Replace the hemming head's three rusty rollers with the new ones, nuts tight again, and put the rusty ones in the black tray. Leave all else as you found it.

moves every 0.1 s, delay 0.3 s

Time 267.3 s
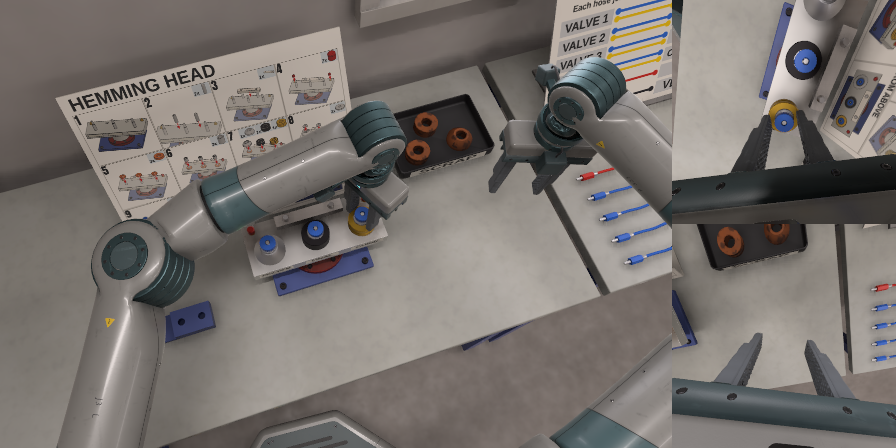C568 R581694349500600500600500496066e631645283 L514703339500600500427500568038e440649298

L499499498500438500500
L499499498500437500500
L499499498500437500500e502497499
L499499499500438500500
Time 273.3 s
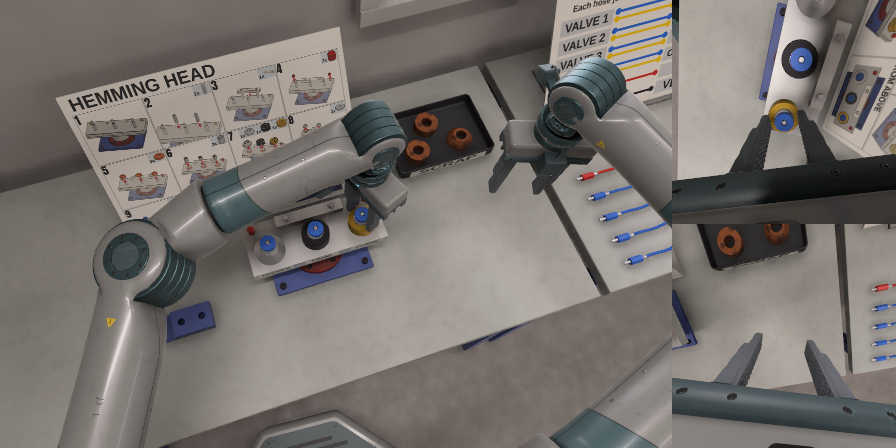C568 R581694349500600500600500496066e631645283 L514703339500600500433500574041e440650298

L499499499500438500500
L499499498500438500500e504499500
L499499499500438500500
L499498499500438500500
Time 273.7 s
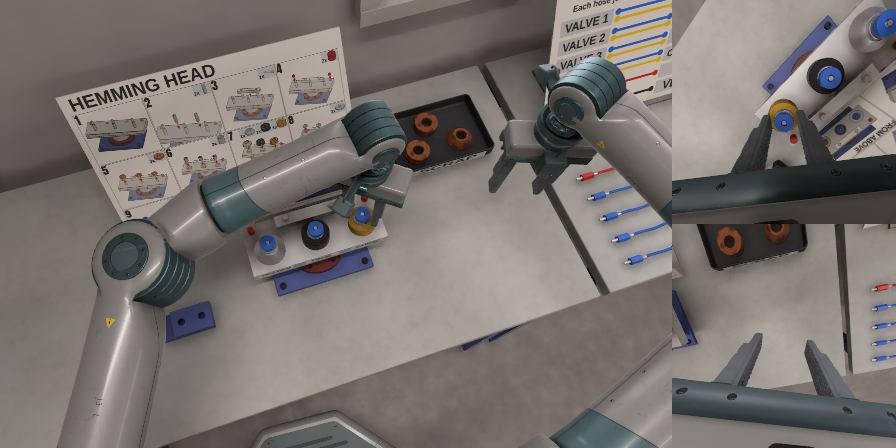C568 R581694349500600500600500496066e631645283 L514703339500600500401500515038e440649298

L499499498500438500500e504498500
L499499498500437500500
L499499498500438501500
L499498499500438500500
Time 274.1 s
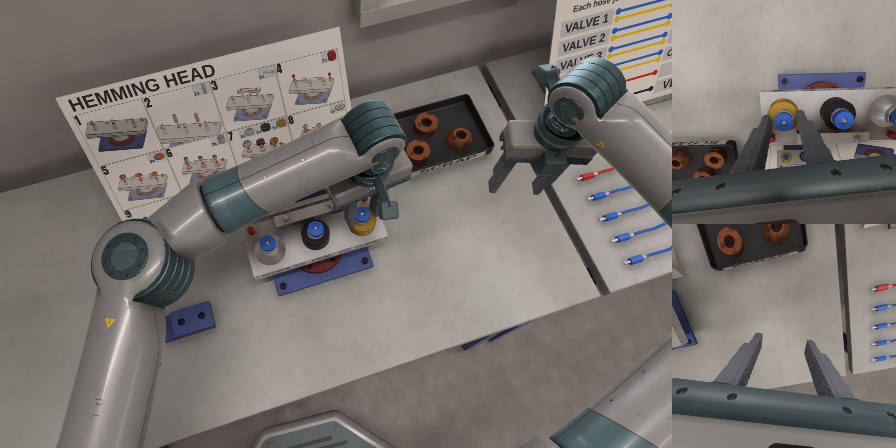C568 R581694349500600500600500496066e631645283 L514703339500600500414500450038e440649298

L499498499500438500500e504499500
L499499499501437500500
L499499498500437500500
L499499498500438500500e504499500
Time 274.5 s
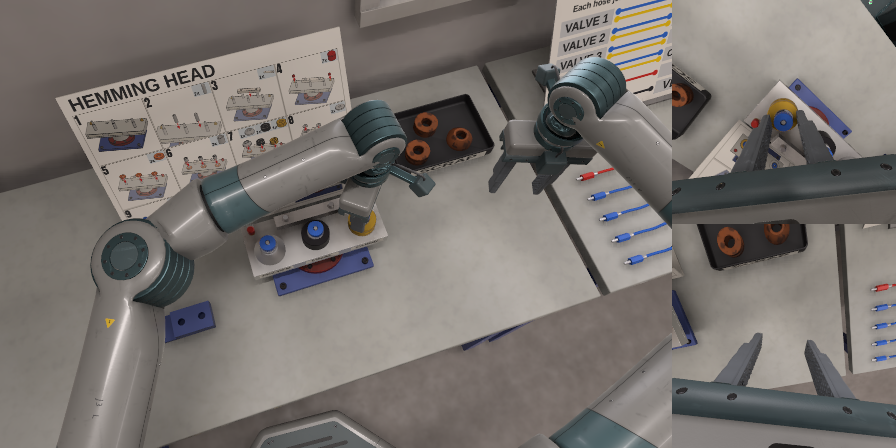C568 R581694349500600500600500496066e631645283 L514703339500600500473500404038e440648298

L499499498500438500500
L499499499500438500500
L499498498500438500500e505497500
L499498499500438500500
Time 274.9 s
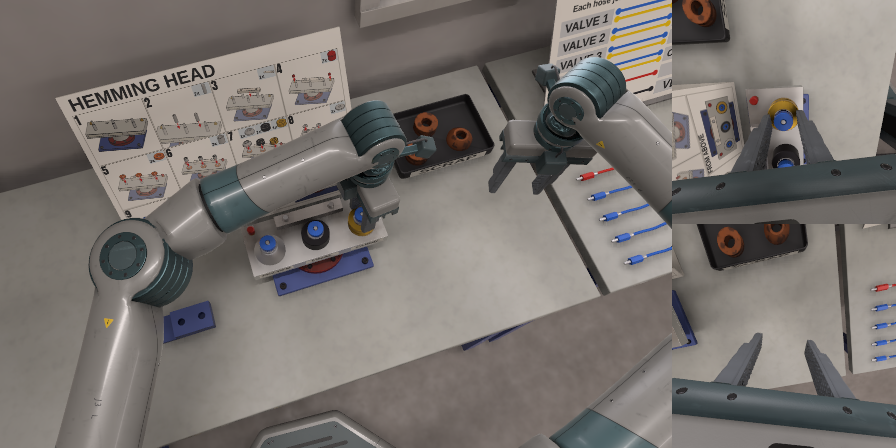C568 R581694349500600500600500496066e631645283 L514703339500600500548500412038e440648298

L499498499500438500500
L500499498500438500500e503498499
L499499498500438500500
L499499498500437500500
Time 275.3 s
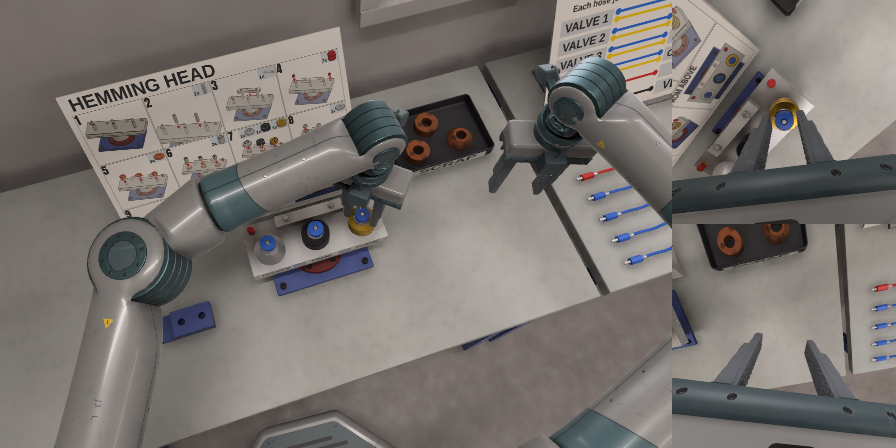C568 R581694349500600500600500496066e631645283 L514703339500600500596500471038e440647297

L499499499500437500500e503498499
L499499499500438500500
L499499499501441500500
L499499498501454500500
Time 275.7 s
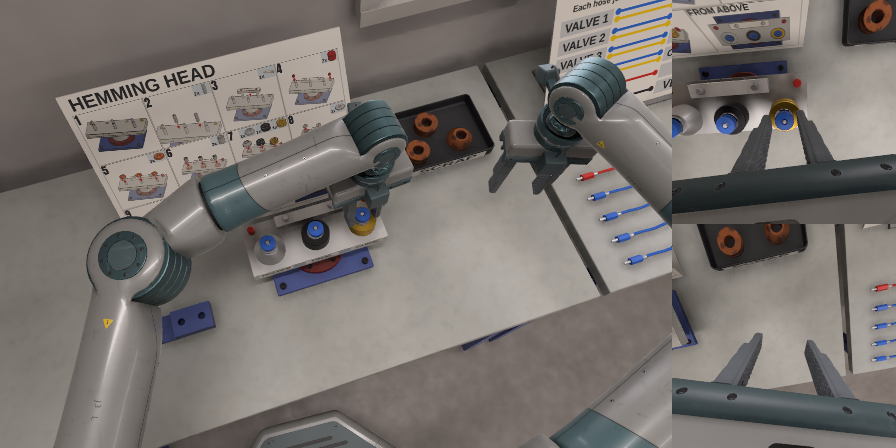C568 R581694349500600500600500496066e631645283 L514703339500600500589500546038e440646297

L499499498501473500484
L499498498500507500500
L499499499500538500500e504500500
L499499498500558500500
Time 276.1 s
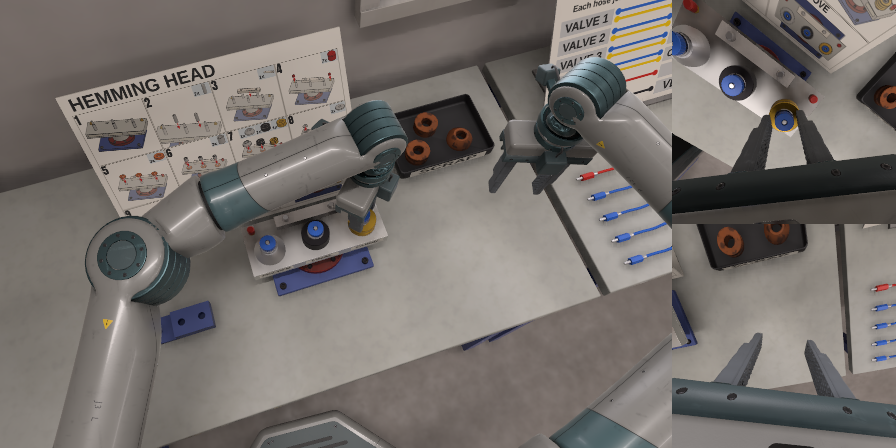C568 R581694349500600500600500496066e631645283 L514703339500600500542500591038e440645297

L499499498500564500500
L499499498499565500494
L499499498499565500500e504504500
L499499498499566500500
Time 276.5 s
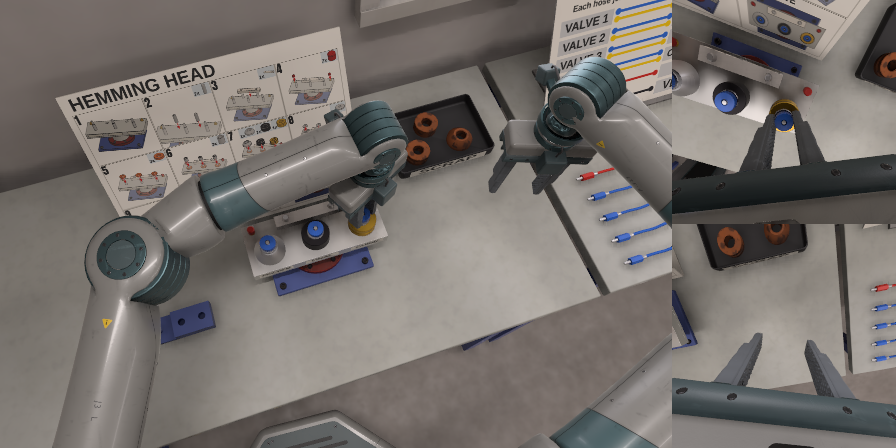C568 R581694349500600500600500496066e631645283 L514703339500600501582500557027e440645297

L499499498500566500500
L499499498500565500500
L499499498500565500500e504502500
L499499498500565500500
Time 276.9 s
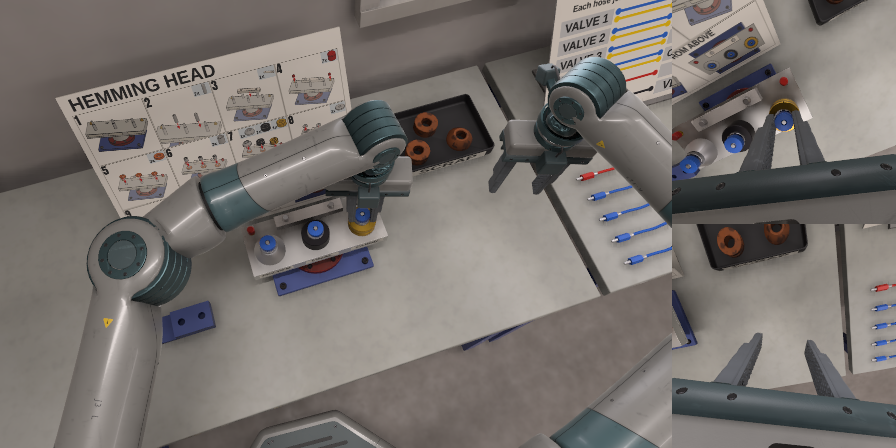C568 R581694349500600500600500496066e631645283 L514703339500600500599500489026e440646297

L499499498500566500500
L499499498500565500500
L499499498500565500500e504501500
L499499498500565500500
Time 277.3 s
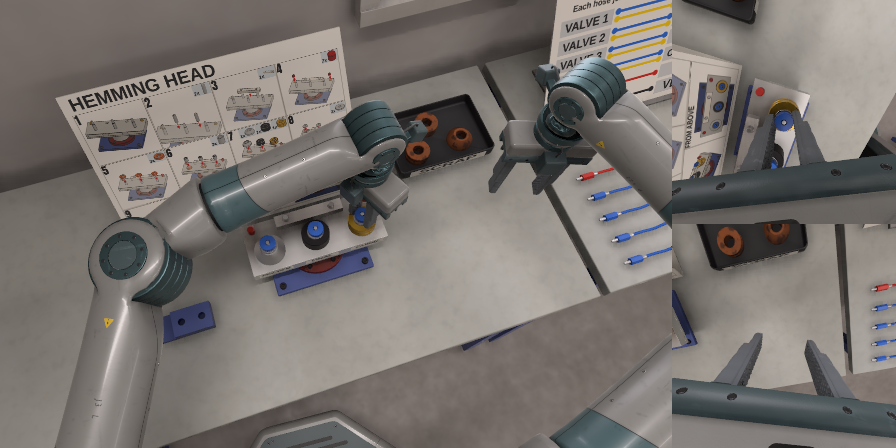C568 R581694349500600500600500496066e631645283 L514703339500600500561500421026e440647297

L499499498500566500500
L499499498500566500500
L499499498500566500500e504501500
L499499498500565500500
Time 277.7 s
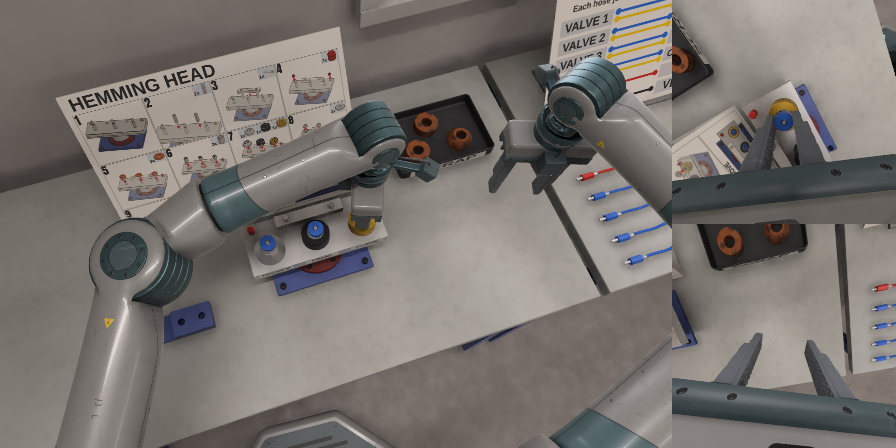C568 R581694349500600500600500496066e631645283 L514703339500600500485500401026e440648298

L499499498500565500500
L499499498500565500500
L499499498500565500500e504501500
L499499498500565500500
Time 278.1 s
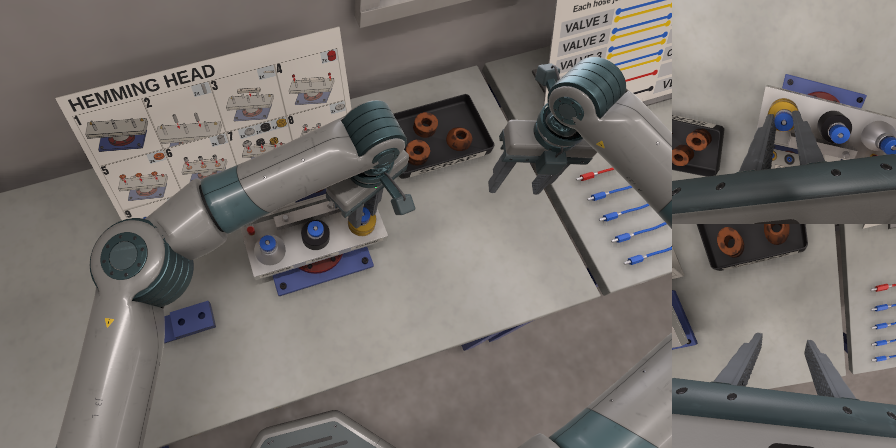C568 R581694349500600500600500496066e631645283 L514703339500600500418500443026e440648298

L499499498500566500500
L499499498500566500500
L499499498500562500500e505499500
L499499498500543500500
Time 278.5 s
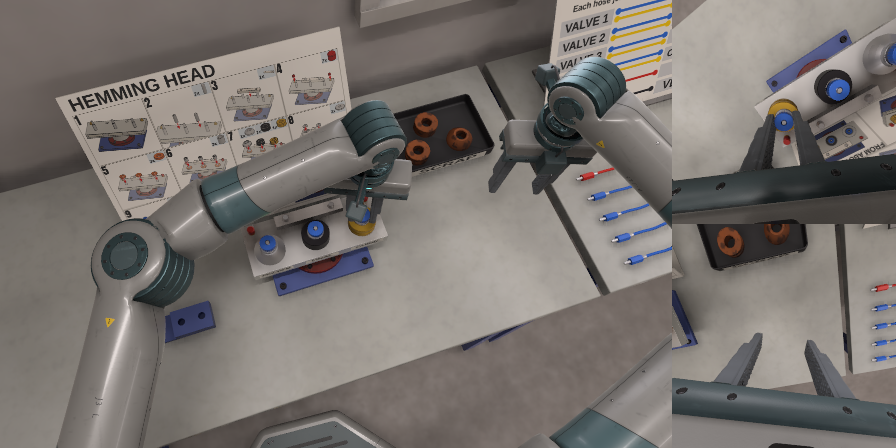C568 R581694349500600500600500496066e631645283 L514703339500600500402500520026e440649298

hold
hold
L499499498500501500500
hold
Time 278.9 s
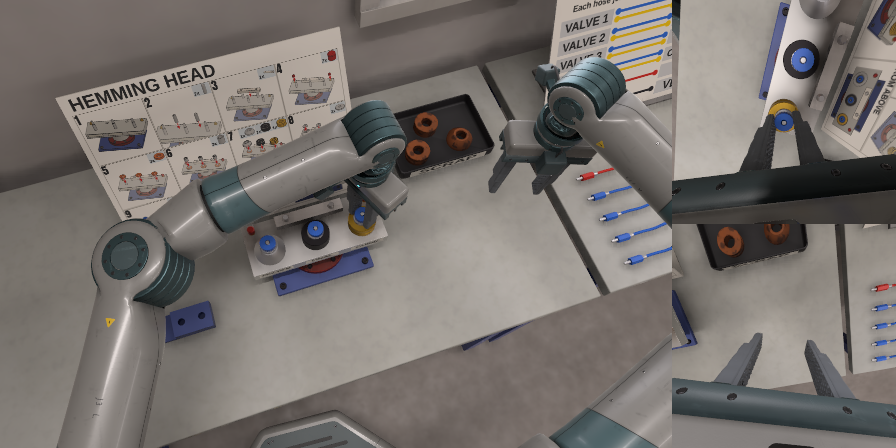C568 R581694349500600500600500496066e631645283 L514703339500600500435500576026e440649298

hold
L499499498500492500515
L499499498500482500512
L499499498500465500500
L499499499500451500500
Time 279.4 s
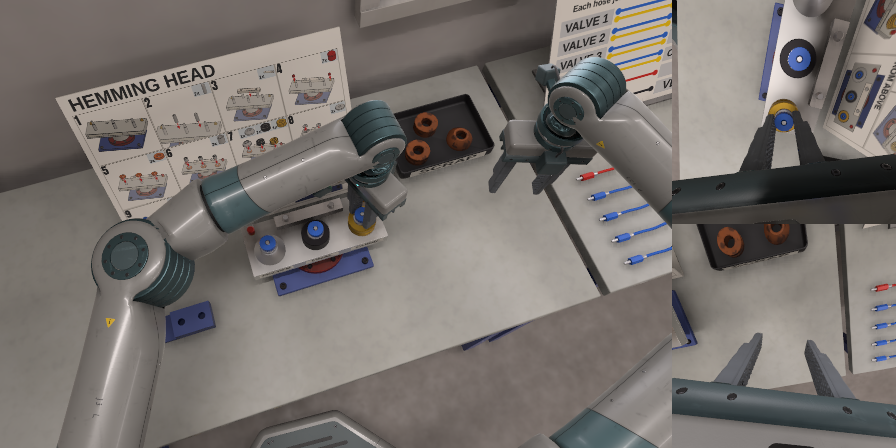C568 R581694349500600500600500496066e631645283 L514703339500600500437500577026e440649298

L499499499500442500500
L499499499500439500500e504498500
L499498498501438500500
L499498499501437501500
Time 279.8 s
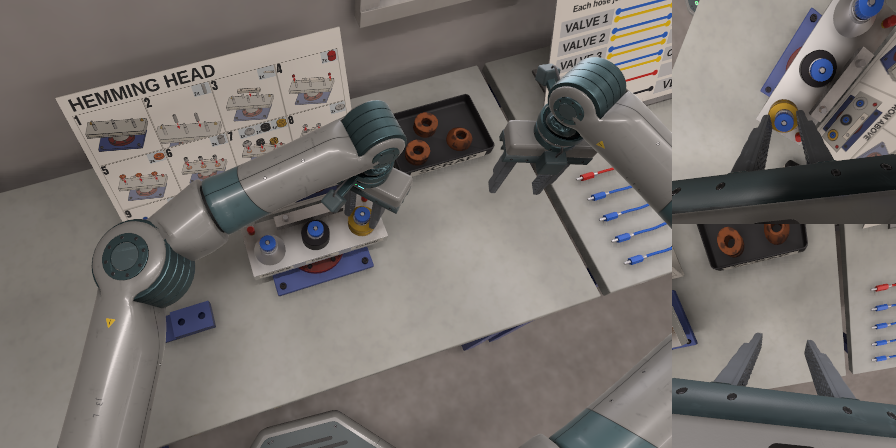C568 R581694349500600500600500496066e631645283 L514703339500600500406500533038e440649298

L499498498500438500500
L499499499500438500500
L499499499500438500500e502498499
L499499498500437500500
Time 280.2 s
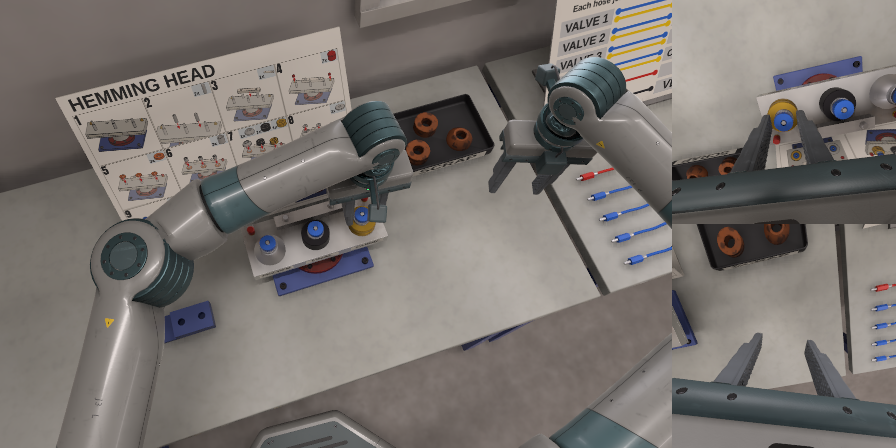C568 R581694349500600500600500496066e631645283 L514703339500600500406500467038e440649298

L499498498500437500500
L499499498500438500500
L499499499500438500500e505498500
L499499499500438500500
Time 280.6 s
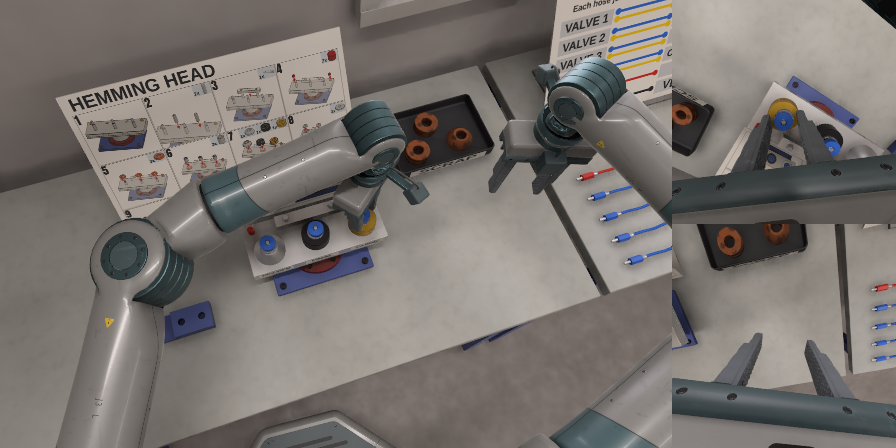C568 R581694349500600500600500496066e631645283 L514703339500600500456500410038e440648298

L499498499500438500500
L499498498500438500500
L499499498500438500500e504498500
L499499498500437500500
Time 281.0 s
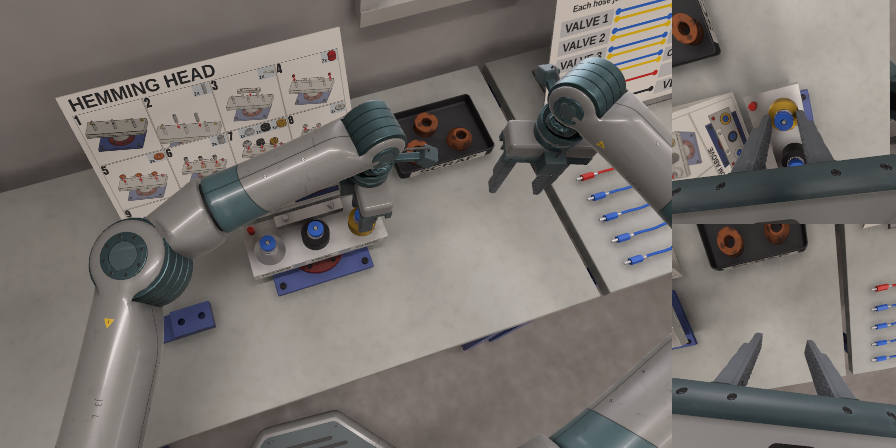C568 R581694349500600500600500496066e631645283 L514703339500600500531500405038e440648298

L499499499500437500500
L499499499500438500500
L500499499500438500500e504497499
L500499498500438500500
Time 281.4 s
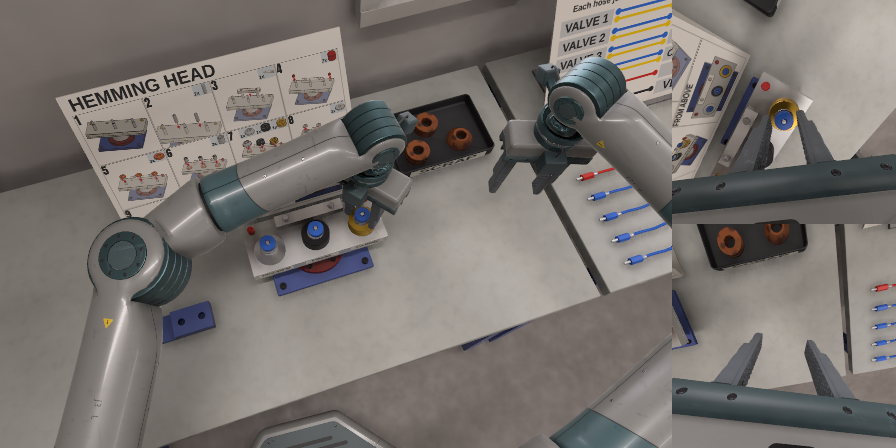C568 R581694349500600500600500496066e631645283 L514703339500600500588500453038e440647297

L499498498500438500500
L499498498500438500500
L499498499500437500500e503497499
L499499499501440500500
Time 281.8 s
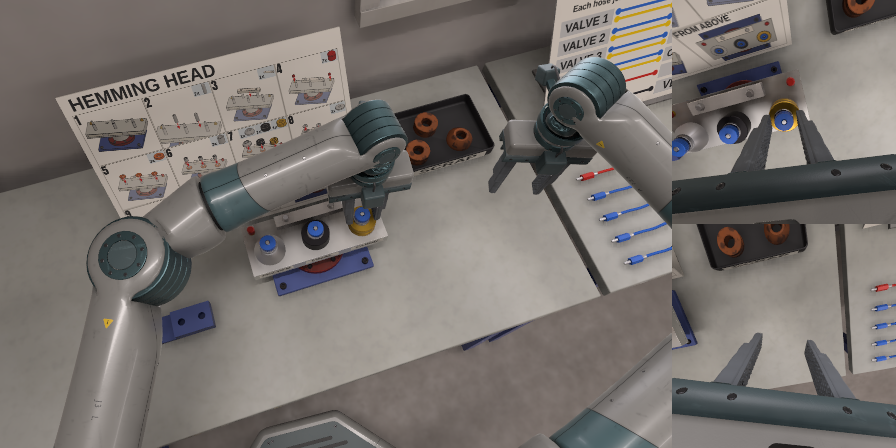C568 R581694349500600500600500496066e631645283 L514703339500600500593500537038e440646297

L499499499501453500500
L499499498500473500481
L499499498500506500500
L499499498500536500500
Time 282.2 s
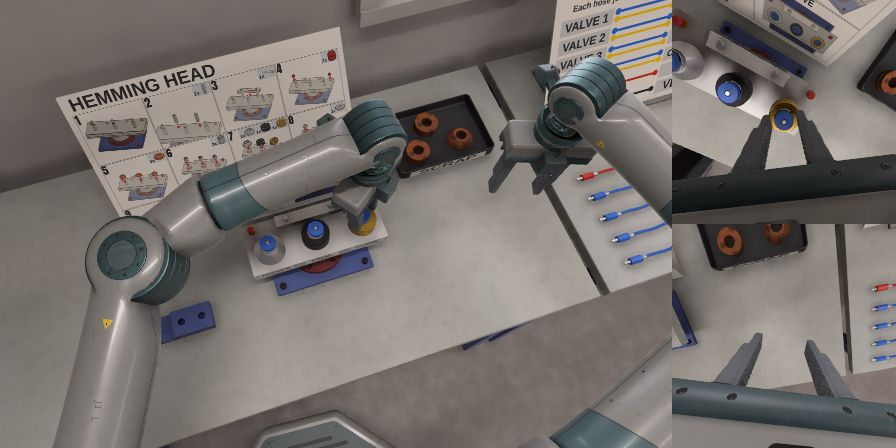C568 R581694349500600500600500496066e631645283 L514703339500600500551500586038e440645297

L499499498500555500500e503503500
L499499498500561500500
L499499498500562500490
L499499498500562500500
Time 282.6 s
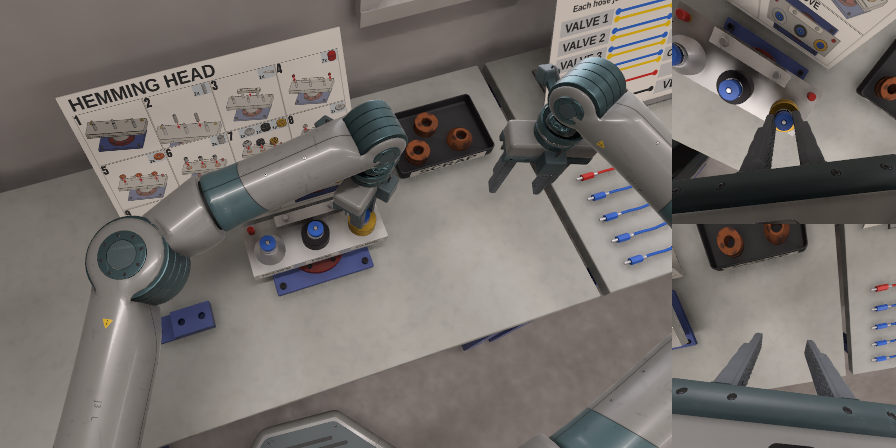C568 R581694349500600500600500496066e631645283 L514703339500600500560500580027e440645297

L499499498500561500500e503503500
L499499498499561500500
L499499498499562500500
L499499498500562500500e503503500
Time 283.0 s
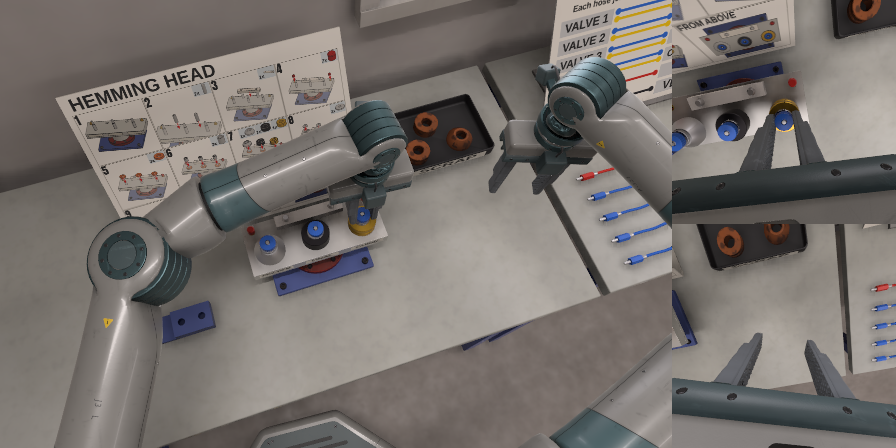C568 R581694349500600500600500496066e631645283 L514703339500600500599500516026e440646297

L499499498500562500500
L499499498500561500500
L499499498500562500500
L499499498500562500500e504500500
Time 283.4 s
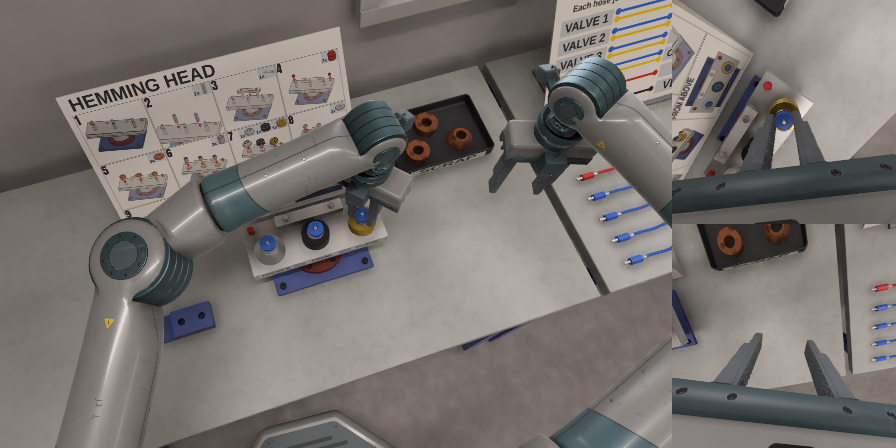C568 R581694349500600500600500496066e631645283 L514703339500600500582500443026e440647297

L499499498500562500500
L499499498500561500500
L499499498500561500500
L499499498500562500500
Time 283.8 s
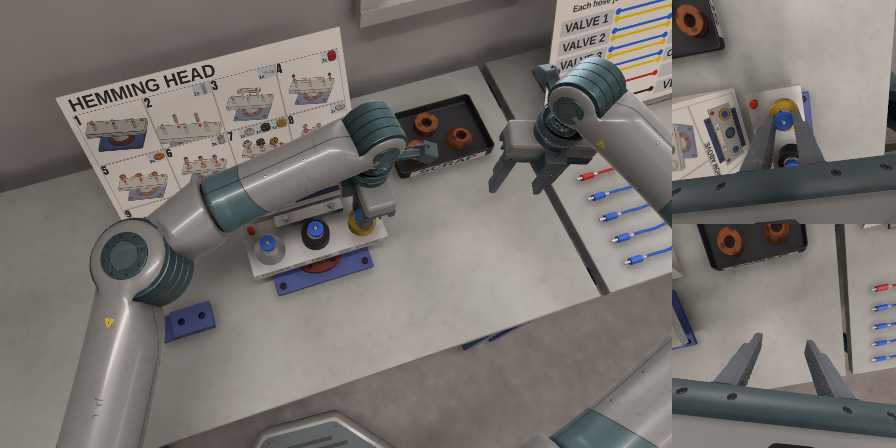C568 R581694349500600500600500496066e631645283 L514703339500600500520500402026e440648298

L499499498500562500500e504501500
L499499498500560500500
L499499498500548500500
L499499498500534500500
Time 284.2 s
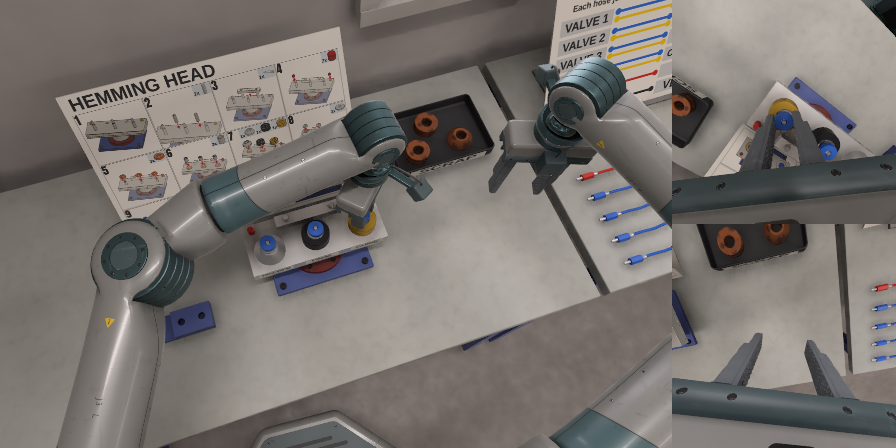C568 R581694349500600500600500496066e631645283 L514703339500600500447500415026e440649298

L499499498500525500500
L499499498500522500500
L499499498500521500500
L499499498500520500500
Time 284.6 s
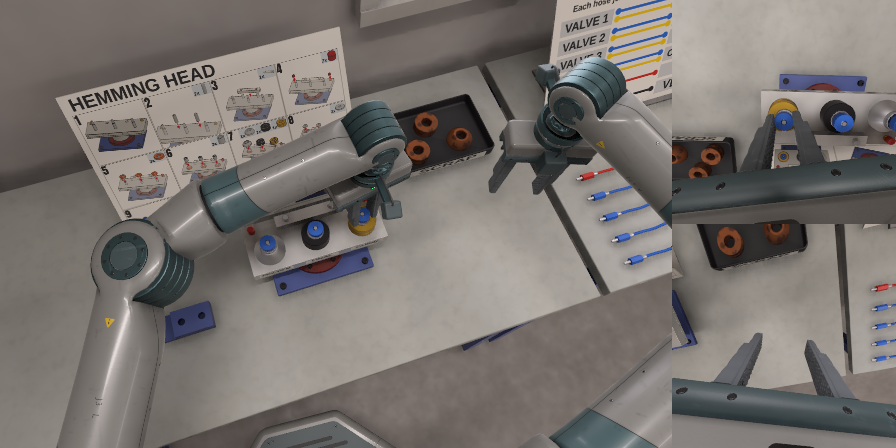C568 R581694349500600500600500496066e631645283 L514703339500600500410500456026e440649298

L499499498500517500500
L499499498500513500500
L499499498500509500500
L499499498500498500500
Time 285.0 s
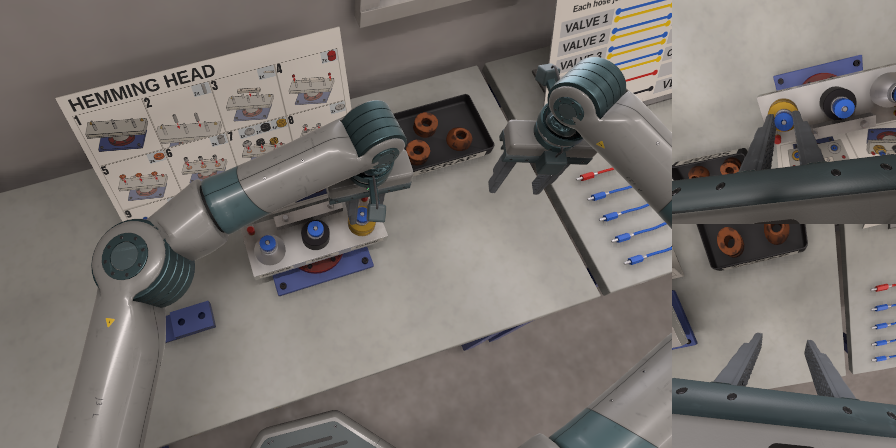C568 R581694349500600500600500496066e631645283 L514703339500600500402500482026e440649298

hold
hold
hold
L499499499
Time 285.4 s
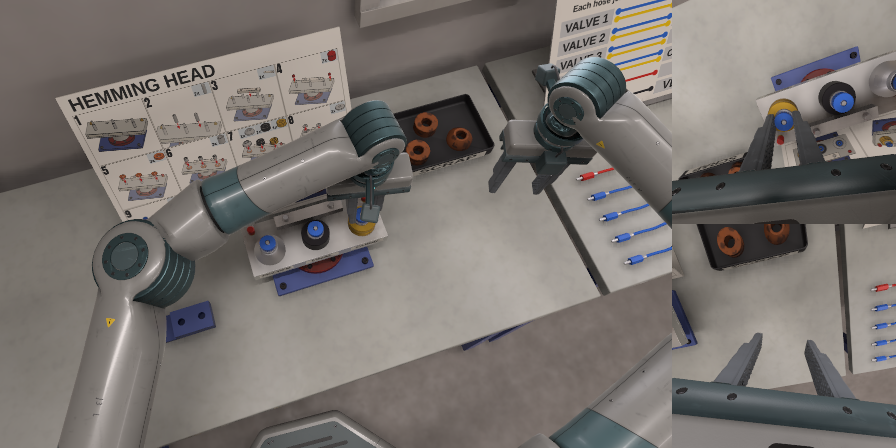C568 R581694349500600500600500496066e631645283 L514703339500600500401500486026e440650298

L499499499500500500500
L499499499500504500500
L499499499500507500500
hold
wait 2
